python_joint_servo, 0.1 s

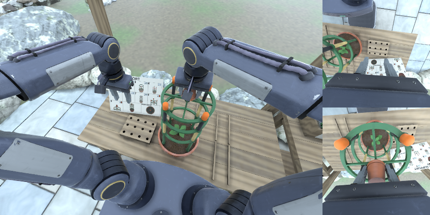R joints -45 20 2 91 -26 75 53, 395 11 522, 25 0 -97, 0 100 0, 52. L joints -36 -7 -28 109 -23 80 13, 330 273 479, 0 0 -100, 0 100 0, 46. Torso joints 576. Base. Camera 42 21 900, 56 16 -81, 28 -96 0
right.servo_j([-0.789, 0.358, 0.041, 1.594, -0.452, 1.301, 0.927])
right.gripper.move(0.052)
left.servo_j([-0.627, -0.117, -0.496, 1.906, -0.408, 1.401, 0.219])
left.gripper.move(0.046)
torso.move(0.576)
base.move(0.000, 0.000, 0.000)

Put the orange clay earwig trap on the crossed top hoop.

right.servo_j([-0.785, 0.359, 0.040, 1.606, -0.454, 1.285, 0.929])
right.gripper.move(0.043)
